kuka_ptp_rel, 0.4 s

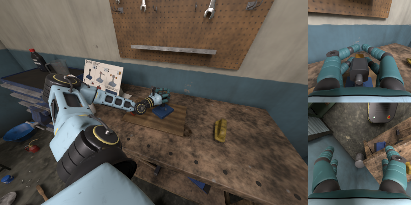R joints 28 135 -3 115 -41 98 105, 298 -368 317, 0 0 -100, 0 100 0, 112, tips 19 -66 131, 19 66 131, -19 66 131, -19 -66 131. L joints 39 104 -73 123 -57 -43 -124, 515 446 165, 100 6 3, 6 -100 1, 3, tips 19 12 129, 19 -7 127, -19 -18 131, -19 18 130. Torso joints 682. Base. Head 51 38. Camera 106 68 515, 49 61 -62, 78 -63 0

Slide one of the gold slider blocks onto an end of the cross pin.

L: PTP_REL {A1 -0.03, A2 0.14, A3 -0.07, A4 0.09, A5 -0.12, A6 -0.07, A7 0.14}
L: GRIP(16.0)
L: SET_thumb({thumb_x 0.0, thumb_y 9.7, thumb_z 1.7})
L: SET_index({index_x 0.0, index_y -11.0, index_z 3.0})
L: SET_middle({middle_x 0.0, middle_y -10.8, middle_z 2.9})
L: SET_ring({ring_x 0.0, ring_y 11.3, ring_z 2.8})
